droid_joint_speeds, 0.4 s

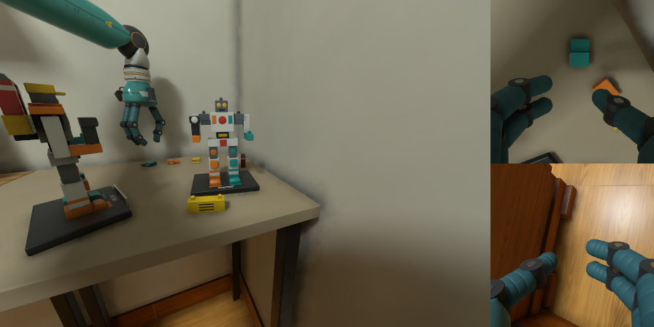R joints 41 -11 146 43 86 24 89, -127 -243 275, -62 -1 -78, 52 74 -42, 25, tips 0 -22 145, 12 21 147, -12 21 147. L joints 123 86 -104 81 -71 78 15, 559 427 868, -1 -1 -100, 100 -4 -1, 36, tips 0 27 146, 12 -26 147, -12 -26 147. Torso joints 370. Base. Head 16 17. Camera 183 26 938, 92 27 -29, 28 -96 0

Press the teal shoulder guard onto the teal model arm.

[0.00, 0.00, 0.00, 0.00, 0.00, 0.00, 0.00, 0.80, 0.000, 0.000, 0.000, 0.000, 0.000, 0.000, 0.000, 0.000, 0.000, -0.10, -0.04, 0.00, -0.18, 0.02, -0.05, -0.07, 0.71, 0.000, 0.000, 0.000, 0.000, 0.000, 0.000, 0.000, 0.000, 0.000, 0.000, 0.000, 0.000, 0.000, 0.00, 0.00]
